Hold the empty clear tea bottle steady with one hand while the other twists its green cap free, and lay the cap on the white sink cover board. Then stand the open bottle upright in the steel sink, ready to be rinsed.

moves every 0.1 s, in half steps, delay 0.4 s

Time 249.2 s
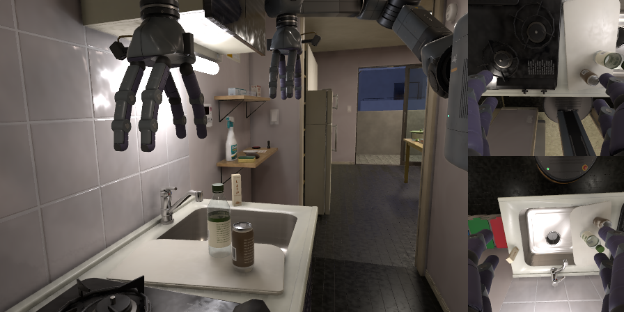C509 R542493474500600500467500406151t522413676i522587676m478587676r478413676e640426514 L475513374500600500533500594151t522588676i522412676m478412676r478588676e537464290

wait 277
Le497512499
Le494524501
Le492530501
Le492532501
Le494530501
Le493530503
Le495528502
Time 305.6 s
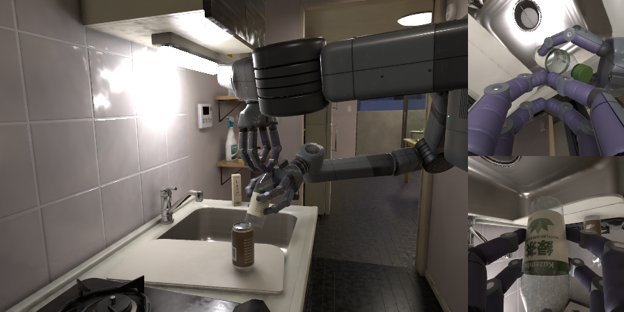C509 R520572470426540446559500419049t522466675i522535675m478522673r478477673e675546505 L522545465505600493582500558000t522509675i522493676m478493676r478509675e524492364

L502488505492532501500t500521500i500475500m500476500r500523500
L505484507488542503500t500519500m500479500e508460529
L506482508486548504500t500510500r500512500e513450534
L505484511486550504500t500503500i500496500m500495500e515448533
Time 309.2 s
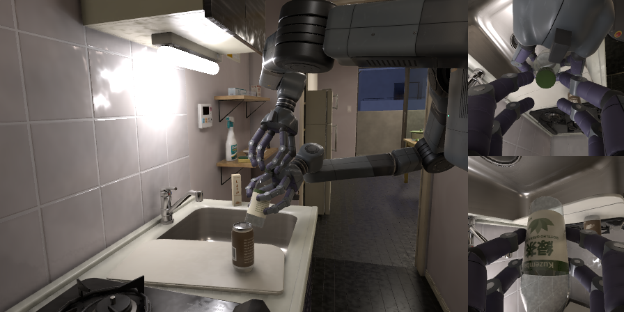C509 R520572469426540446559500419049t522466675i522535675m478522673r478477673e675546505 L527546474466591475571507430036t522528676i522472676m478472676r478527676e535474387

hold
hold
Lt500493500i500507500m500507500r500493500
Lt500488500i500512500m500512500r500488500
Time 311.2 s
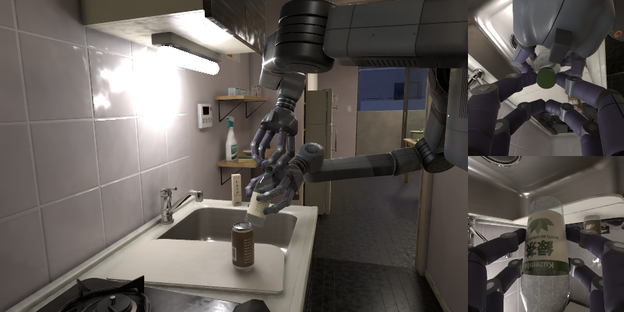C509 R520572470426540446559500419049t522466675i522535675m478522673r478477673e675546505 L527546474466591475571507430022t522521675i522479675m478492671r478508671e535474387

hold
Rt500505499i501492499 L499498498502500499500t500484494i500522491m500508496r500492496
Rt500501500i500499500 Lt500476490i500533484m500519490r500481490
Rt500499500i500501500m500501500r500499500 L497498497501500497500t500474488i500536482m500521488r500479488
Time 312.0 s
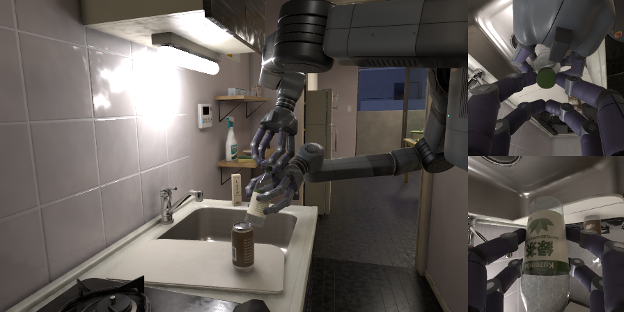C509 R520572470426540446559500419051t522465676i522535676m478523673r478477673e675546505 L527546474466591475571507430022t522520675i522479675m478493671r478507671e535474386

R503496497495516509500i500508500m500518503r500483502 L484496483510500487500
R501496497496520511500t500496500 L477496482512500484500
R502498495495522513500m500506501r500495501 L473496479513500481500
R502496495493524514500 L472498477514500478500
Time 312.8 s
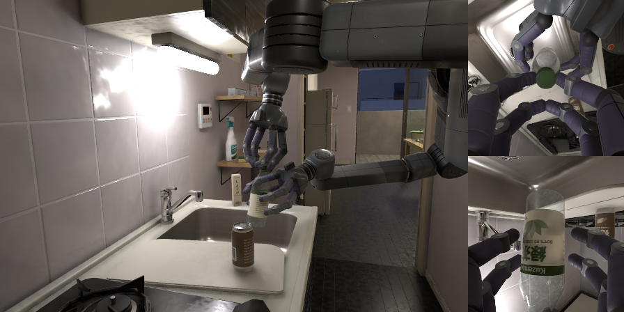C509 R520571469413529460542501409074t522453676i522547676m478545676r478455676e684551493 L521545470483598488572504431021t522519675i522479675m478493670r478507670e526478370

R502500499498512505500 L487502490507500490500
R502500499499506503500
L500500500502500499500
hold
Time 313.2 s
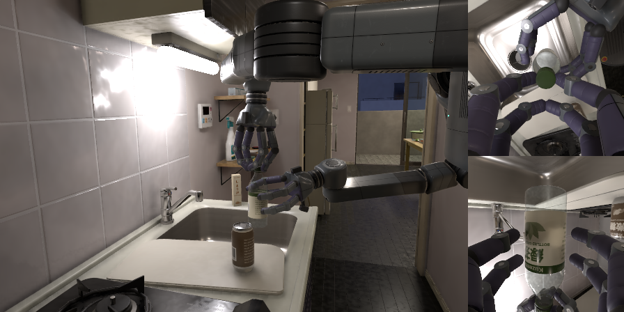C509 R520570469405519475526500403074t522453676i522547676m478546676r478454676e689555479 L516545466497600497572500431021t522519675i522479675m478493670r478507670e523482361

hold
hold
hold
hold
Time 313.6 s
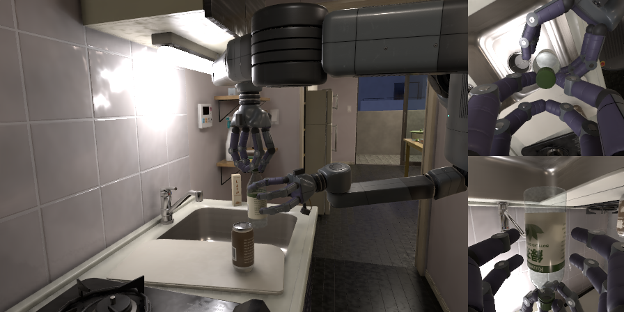C509 R520570469404517478522500402074t522453676i522547676m478546676r478454676e690556476 L515545465500600500572500431021t522519675i522479675m478493670r478507670e523483359

hold
hold
hold
hold
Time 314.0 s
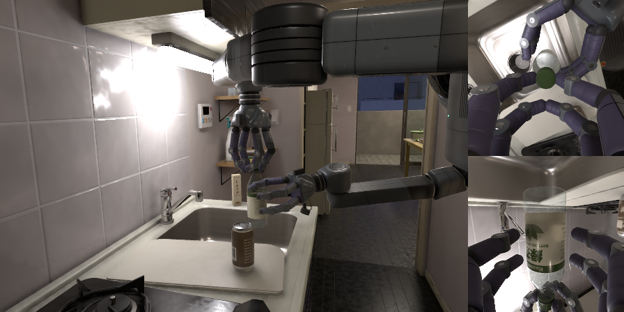C509 R520570469404517478522500402074t522453676i522547676m478546676r478454676e689556476 L515545465500600500572500431021t522519675i522479675m478493670r478507670e523483359

hold
hold
hold
hold
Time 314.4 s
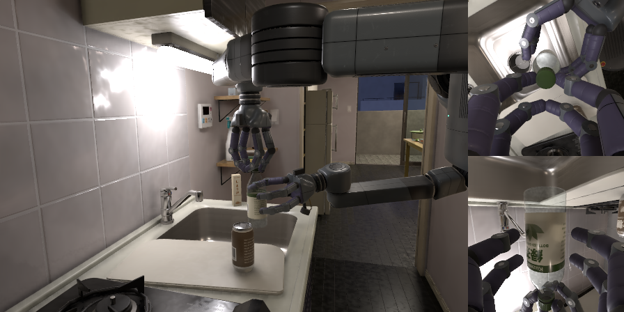C509 R520570469404518478522500402074t522453676i522547676m478546676r478454676e689556476 L515545465500600500572500431021t522519675i522479675m478493670r478507670e523483359

hold
hold
hold
hold
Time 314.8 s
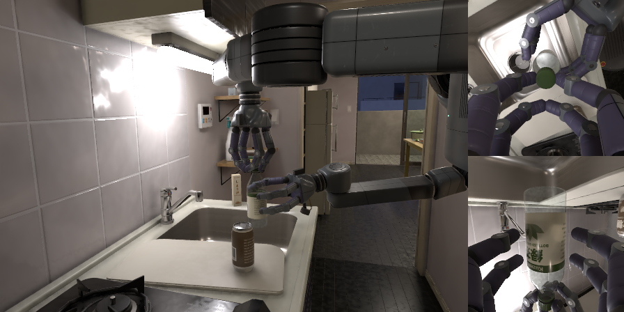C509 R520570469404517478522500402074t522453676i522547676m478546676r478454676e689556476 L515545465500600500572500431021t522519675i522479675m478493670r478507670e523483359

R503500501t500507500i500493500m500493500r500507500
Rt500512500i500488500m500488500r500512500
Rt500512500i500488500m500488500r500512500
R502498499t500512500i500488500m500488500r500512500
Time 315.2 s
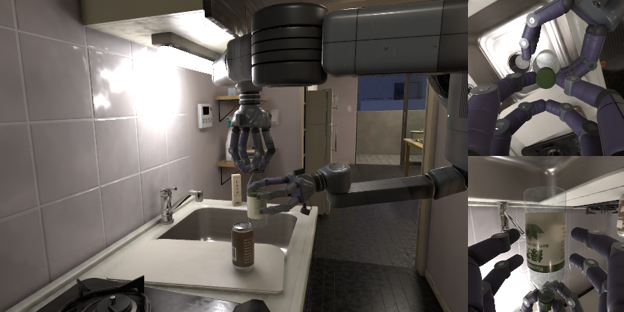C509 R520570469404518478522500402074t522453676i522547676m478546676r478454676e689556476 L515545465500600500572500431021t522519675i522479675m478493670r478507670e523483359

Rt500501500i500498500m500498500r500502500
Rt500504498i500493498m500493498r500507498
Rt500508497i500486496m500488496r500513496
Rt500510497i500485496m500486496r500515496
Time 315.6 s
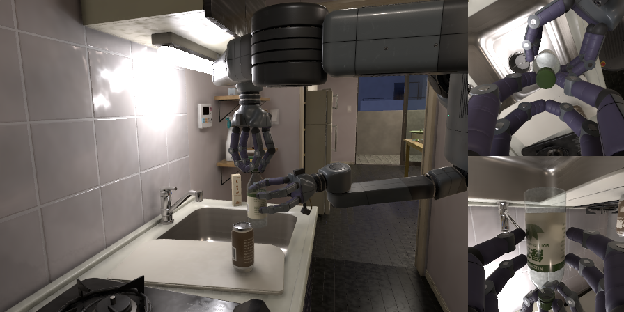C509 R521570469404518478522500402053t522464676i522537676m478536676r478463676e690556476 L515545465500600500572500431021t522519675i522479675m478493670r478507670e523483359

hold
Ri500487497
hold
hold
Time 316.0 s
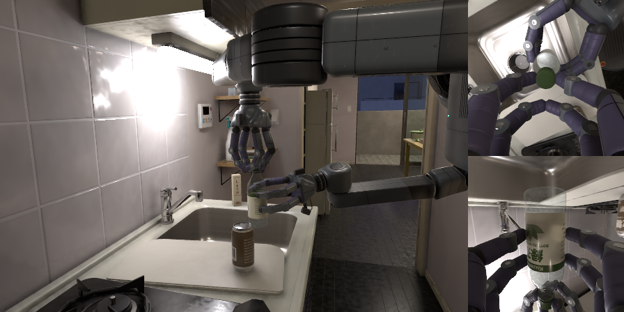C509 R521570469404518478522500402050t522465675i522535675m478534675r478465676e690556476 L515545465500600500572500431021t522519675i522479675m478493670r478507670e523483359

L499500498500496500500
L501500497500492500500
L502500499500490500500
L502500499500488500500
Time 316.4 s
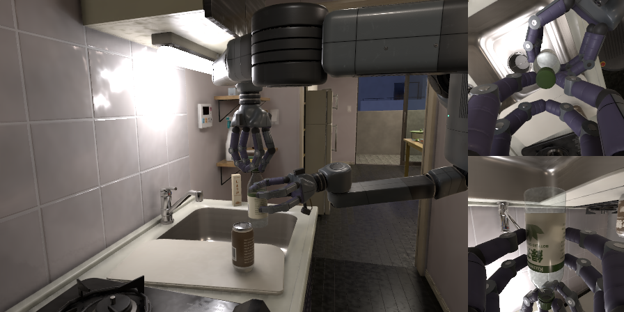C509 R521570469404518478522500402050t522466675i522535675m478534675r478465675e690556476 L515545465500600500572500431021t522519675i522479675m478493670r478507670e523483359

L501500497500486500500
L501500497500484500500
L503500497500484500500
L504500498500486500500
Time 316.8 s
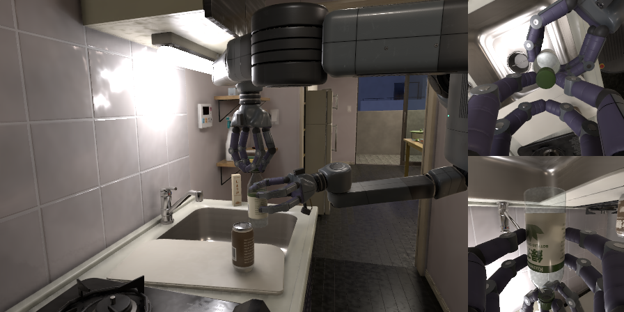C509 R521570469404518478522500403050t522466675i522534675m478534675r478465675e690556477 L515545465500600500576500435021t522519675i522479675m478493670r478507670e523483359

L502500499500490500500
hold
hold
hold
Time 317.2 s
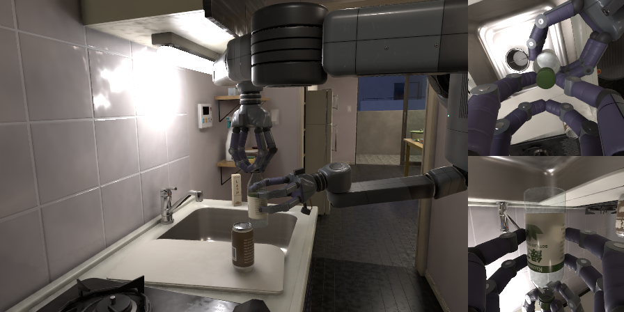C509 R521570469404518478523500403049t522465675i522534675m478534675r478465675e690556477 L516545464500600500582500443021t521519675i522479676m478493670r478507670e522483359

Li499538481
hold
hold
hold
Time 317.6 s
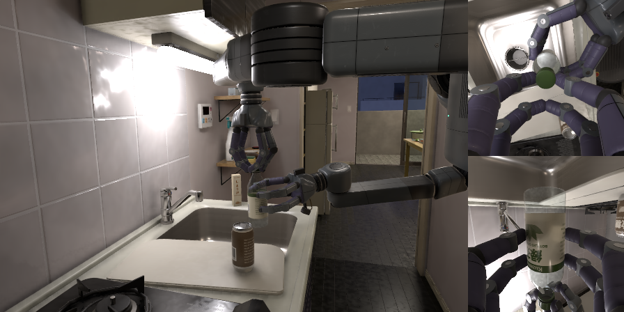C509 R521570469404518477523500403049t522465675i522534675m478534675r478465675e690556476 L516545464500600500584500446021t521520675i522479676m478493670r478507670e522483358

Li499538481
Li499538481
Li499538481
L500500500500492500500i498538481
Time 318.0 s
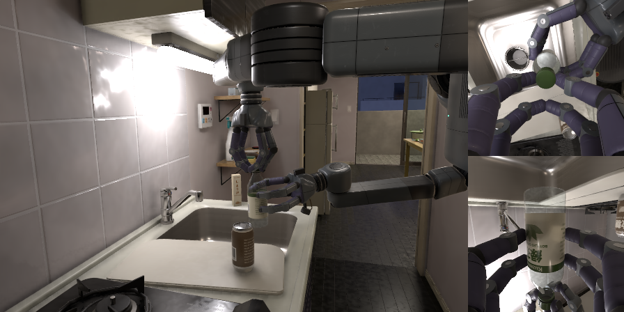C509 R521570469404518477523500403049t522465675i522534675m478534675r478465675e690556476 L516545464500600500584500446021t521520675i522479676m478493670r478507670e522483358

L502500499500488500500i498538481
L501500497500486500500i498538481
L501500497500488500500i498538481
Li498538481
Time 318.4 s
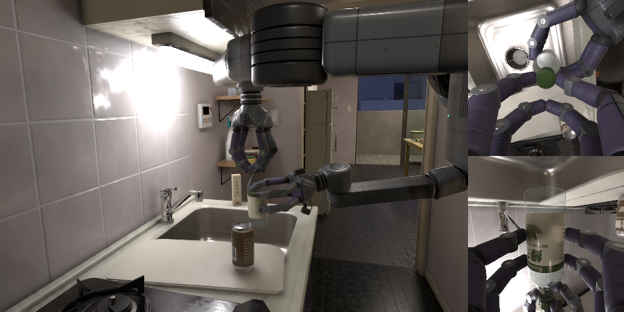C509 R521570469404518477523500403049t522465675i522534675m478534675r478465675e690556476 L516545464500600500584500446021t521520675i522479676m478493670r478507670e522483358

Ri500488498m500489498r500515496 Lt502475489i498538481
Li498538481
Li498538481
Li498538481
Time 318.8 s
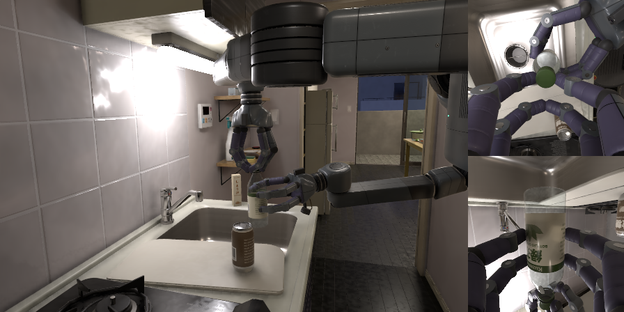C509 R521570469404518478523500403049t522465675i522534675m478533675r478465675e690556476 L516545464501600500588500453021t521519675i522479676m478493670r478507670e522483358

Li498538481
R500500500 Li498538481
Li498538481
Li498538481
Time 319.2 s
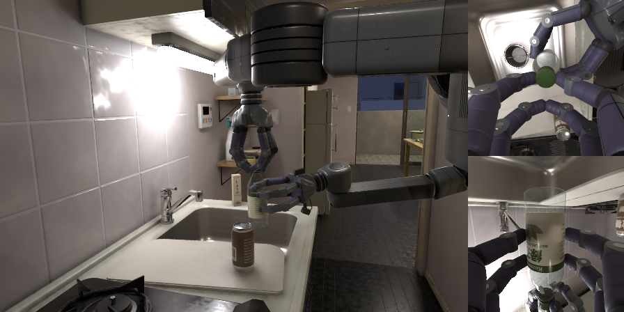C509 R521570469404518478523500403049t522465675i522534675m478534675r478465675e690556476 L516545464501600500588500453021t522520675i522479676m478493670r478507670e522483358

Li498538481
Li498538481
Li498538481
Li498538481
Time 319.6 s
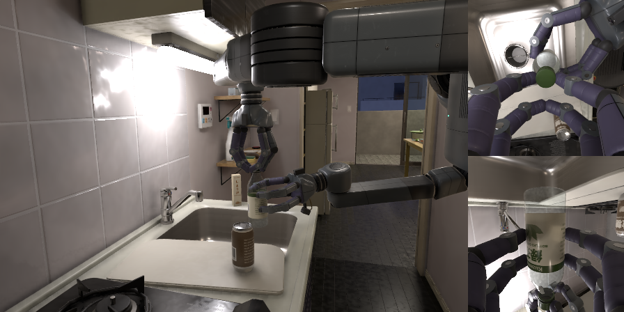C509 R521570469404518478523500403049t522465675i522534675m478534675r478465675e690556476 L516545464501600500588500453021t522520675i522479676m478493670r478507670e522483358

Li498538481
Li498538481
Li498538481
Li498538481
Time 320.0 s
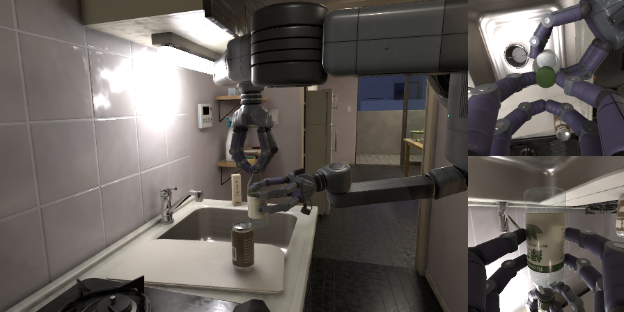C509 R521570469404518478523500403049t522465675i522534675m478534675r478465675e690556476 L516545464501600500588500453021t522520675i522479676m478493670r478507670e522483358

L500500500500496500500i498538481
Li498538481
Li498538481
Li498538481
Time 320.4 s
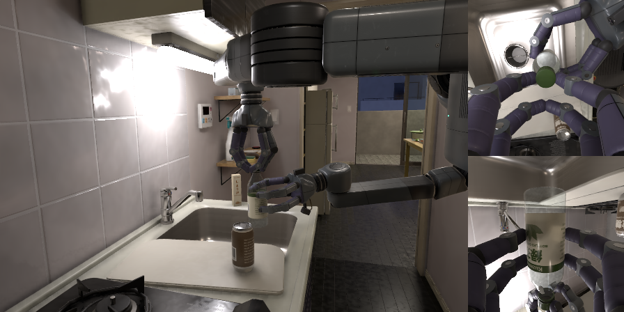C509 R521570469404518478523500403049t522465675i522534675m478534675r478465675e690556476 L516545464501600500588500453021t522520675i522479676m478493670r478507670e522483358

Li498538481
Li498538481
Li498538481
Li498538481
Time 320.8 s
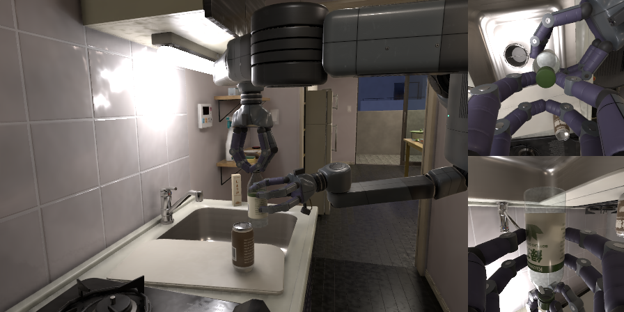C509 R521570469404518478523500403049t522465675i522534675m478534675r478465675e690556476 L516545464501600500589499454021t522520675i522479676m478493670r478507670e522483358

Li498538481
Li498538481
Li498538481
Li498538481
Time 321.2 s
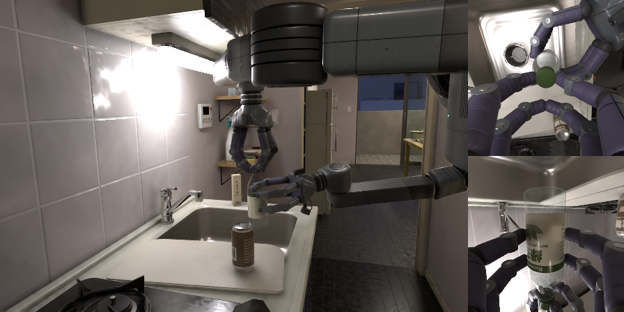C509 R521570469404518478523500403049t522465675i522534675m478534675r478465675e690556476 L516545464501600500589499454021t522520675i522479676m478493670r478507670e522483358

Li498538481
Li498538481
Li498538481
Li498538481
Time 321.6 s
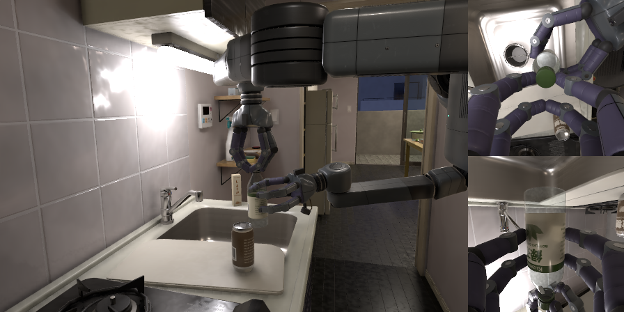C509 R521570469404518478523500403049t522465675i522534675m478534675r478465675e690556476 L516545464501600500589499454021t522520675i522479676m478493670r478507670e522483358

Li498538481
Li498538481
Li498538481
Li497538481
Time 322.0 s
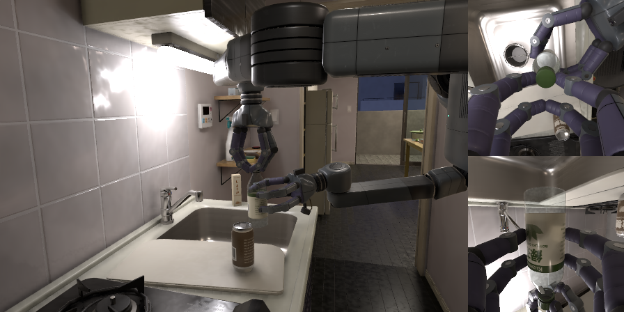C509 R521570469404518478523500403049t522465675i522534675m478534675r478465675e690556476 L516545464501600500589499454021t522520675i522479676m478493670r478507670e522483358

Li497538481
Li497538481
Li497538481
Li497538481
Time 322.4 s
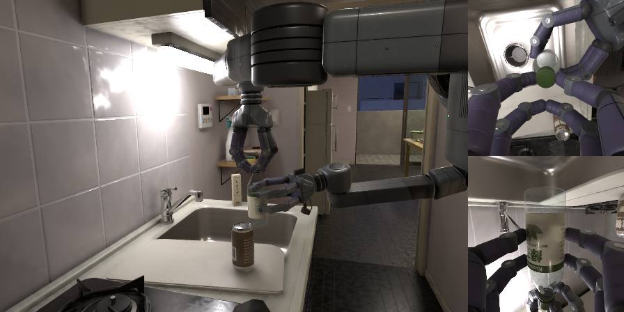C509 R521570469404518478523500403049t522465675i522534675m478534675r478465675e690556476 L516545464501600500589499454021t522520675i522479676m478493670r478507670e522483358

Li497538481
Li497538481
Li497538481
Li497538481
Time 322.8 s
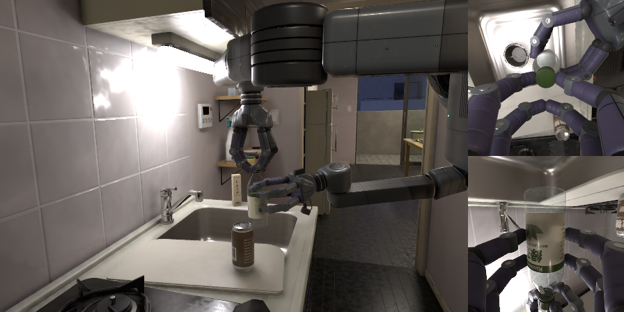C509 R521570469404518478523500403049t522465675i522534675m478534675r478465675e690556476 L516545464501600500589499454021t522520675i522479676m478493670r478507670e522483358

Li497538481
Li497538481
Li497538481
Li497538481
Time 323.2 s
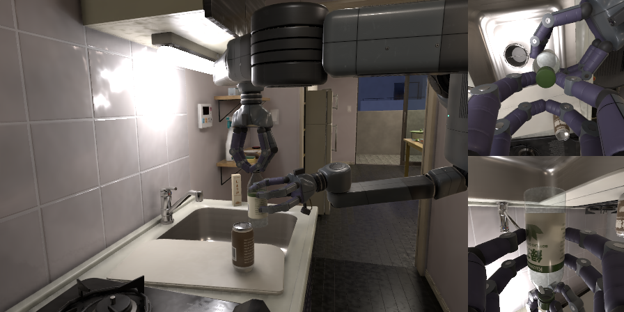C509 R521570469404518478523500403049t522465675i522534675m478534675r478465675e690556476 L516545464501600500589499454021t522520675i522479676m478493670r478507670e522483358

Li497538481
Li497538481
Li497538481
Li497538481
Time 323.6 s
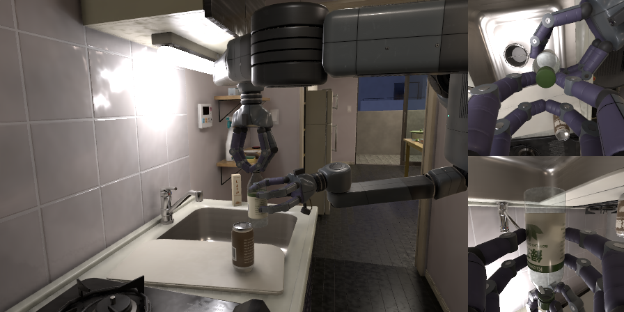C509 R521570469404518478523500403049t522465675i522534675m478534675r478465675e690556476 L516545464501600500589499454021t522520675i522479676m478493670r478507670e522483358

Li497538481
Li497538481
Li497538481
Li497538481
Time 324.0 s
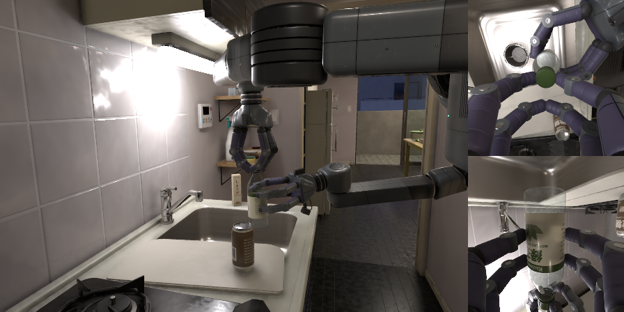C509 R521570469404518478523500403049t522465675i522534675m478534675r478465675e690556476 L516545464501600500589499454021t522520675i522479676m478493670r478507670e522483358

Li497538481
Li497538481
Li497538481
Li497538481
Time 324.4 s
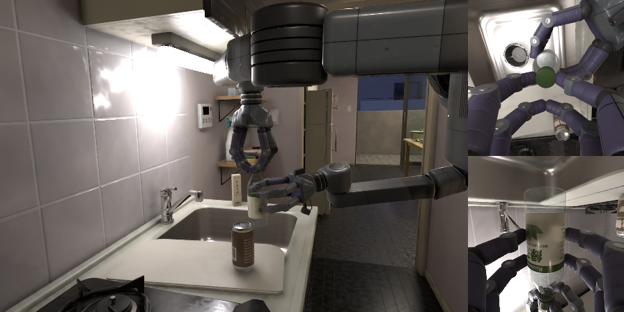C509 R521570469404518478523500403049t522465675i522534675m478534675r478465675e690556476 L516545464501600500589499454021t522520675i522479676m478493670r478507670e522483358

Li497538481
Li497538481
Li497538481
Li497538481
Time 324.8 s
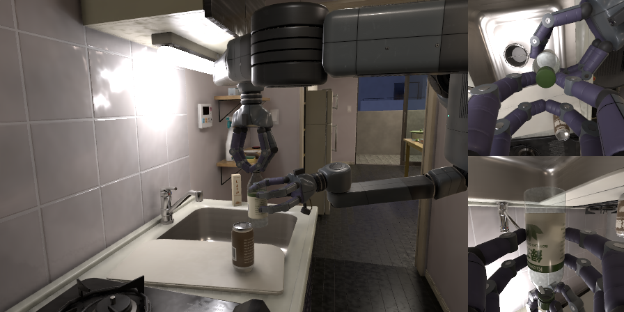C509 R521570469404518478523500403049t522465675i522534675m478534675r478465675e690556476 L516545464501600500589499454021t522520675i522479676m478493670r478507670e522483358

Li497538481
Li497538481
Li497538481
Li497538481
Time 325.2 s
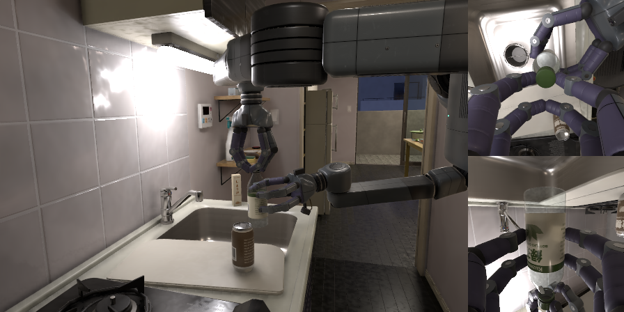C509 R521570469404518478523500403049t522465675i522534675m478534675r478465675e690556476 L516545464501600500589499454021t522520675i522479676m478493670r478507670e522483358

Li497538481
Li497538481
Li497538481
Li497538481
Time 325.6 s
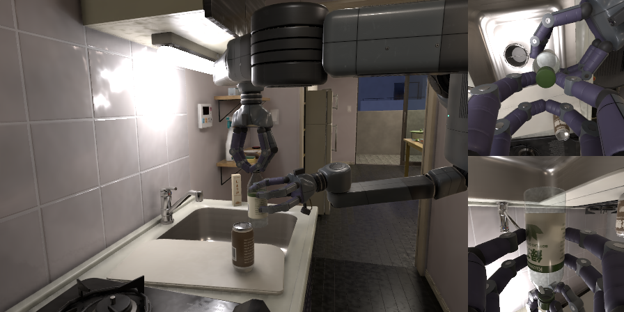C509 R521570469404518478523500403049t522465675i522534675m478534675r478465675e690556476 L516545464501600500589499454021t522520675i522479676m478493670r478507670e522483358

Li497538481
Li497538481
Li497538481
Li497538481
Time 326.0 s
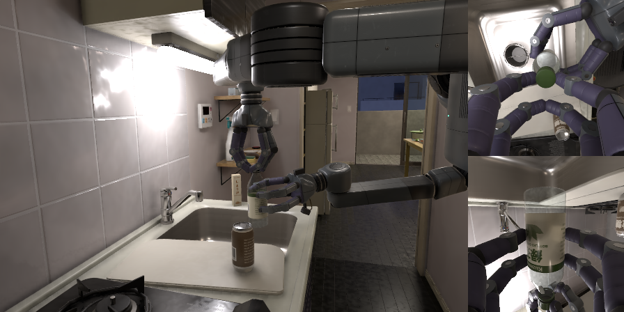C509 R521570469404518478523500403049t522465675i522534675m478534675r478465675e690556476 L516545464501600500589499454021t522520675i522479676m478493670r478507670e522483358

Li497538481
Li497538481
Li497538481
Li497538481
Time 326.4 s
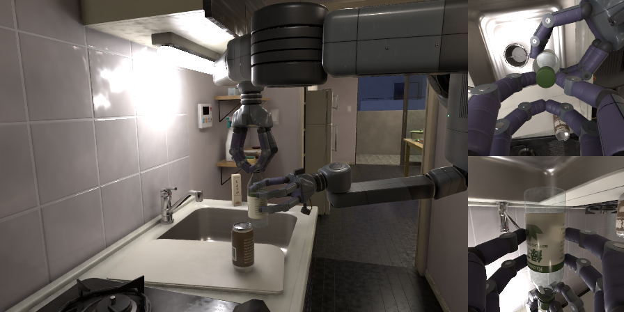C509 R521570469404518478523500403049t522465675i522534675m478534675r478465675e690556476 L516545464501600500589499454021t522520675i522479676m478493670r478507670e522483358

L502500499501496502500i497538481
L502500499501492502500i497538481
L502500499500490500500i497538481
L500500500498492501500i497538481
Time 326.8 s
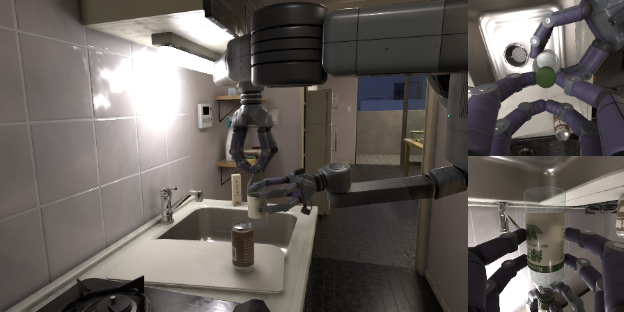C509 R521570469404518478523500403049t522465675i522534675m478534675r478465675e690556476 L516545464501600500589499454021t522520675i522479676m478493670r478507670e522483358

L500500500i497538481
L500500500500498500500i497538481
Li497538481
Li497538481
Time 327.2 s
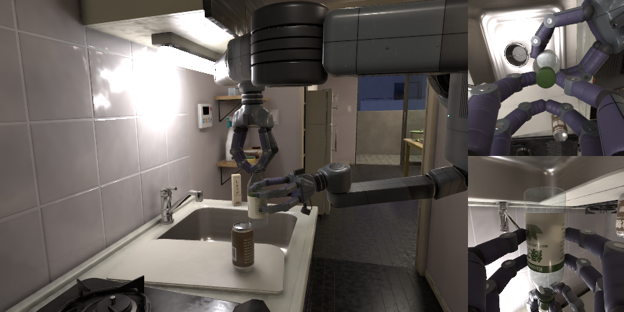C509 R521570469404518478523500403049t522465675i522534675m478534675r478465675e690556476 L517545464500600500591500458021t522520675i522479676m478493670r478507670e522483358

Li497538481
Li497538481
Li497538481
Li497538481
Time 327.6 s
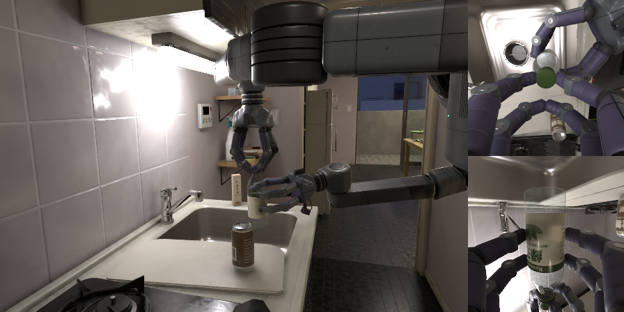C509 R521570469404518478523500403049t522465675i522534675m478534675r478465675e690556476 L517545464500600500591500459021t522520675i522479676m478493670r478507670e522483358

Li497538481
Li497538481
Li497538481
Li497538481
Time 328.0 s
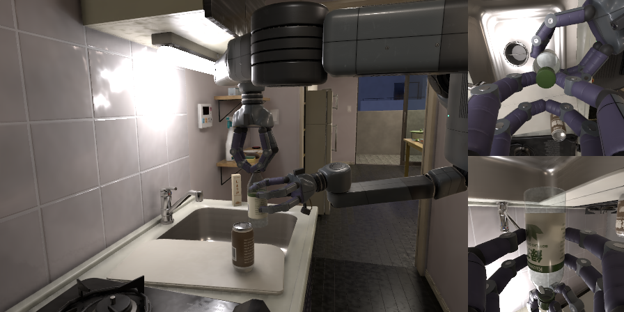C509 R521570469404518478523500403049t522465675i522534675m478534675r478465675e690556476 L517545464500600500591500459021t522520675i522479676m478493670r478507670e522483358

Li497538481
Li497538481
Li497538481
Li497538481
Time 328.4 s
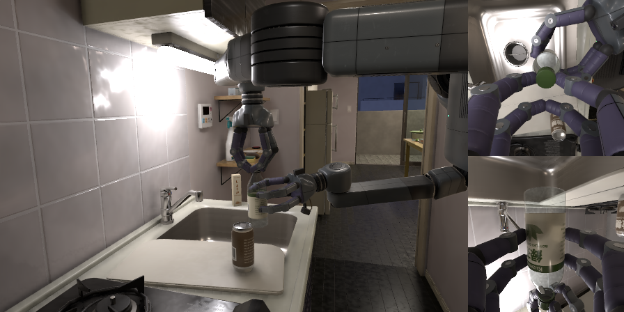C509 R521570469404518478523500403049t522465675i522534675m478534675r478465675e690556476 L517545464500600500591500459021t522520675i522479676m478493670r478507670e522483358

Li497538481
Li497538481
Li497538481
Li497538481
